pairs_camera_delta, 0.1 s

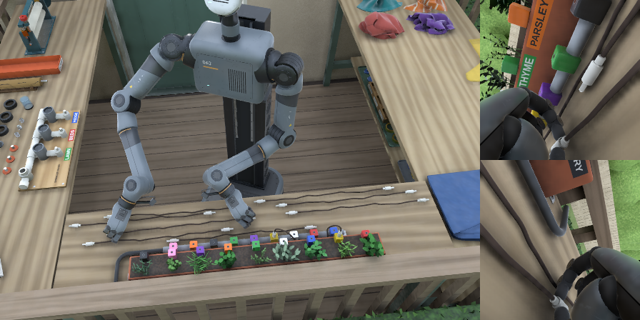R -484 280 1568, -55 54 64, -11 71 -70, 0, tips 17 35 107, 25 58 109, 6 44 68, -13 40 60. L 38 226 1589, 60 45 67, -28 -66 70, 0, tips 16 -35 106, 25 -57 109, 6 -44 68, -13 -41 60. Base. Camera 1412, -3 -61 -80

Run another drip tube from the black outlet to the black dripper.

R: position x=-1 y=-4 z=-6 rotation rx=-0.1 ry=+0.0 rz=+0.0 grip=+1 thumb thumb_x=+2 thumb_y=+5 thumb_z=-1 index index_x=+0 index_y=-6 index_z=-3 middle middle_x=+0 middle_y=+0 middle_z=-3 ring ring_x=+0 ring_y=+1 ring_z=-2 | L: position x=+0 y=-3 z=-5 thumb thumb_x=+2 thumb_y=-3 thumb_z=-1 index index_x=+0 index_y=+5 index_z=-3 middle middle_x=+0 middle_y=+0 middle_z=-3 ring ring_x=+0 ring_y=+0 ring_z=-3 | base forward=+0 left=+0 turn_left=+0.0
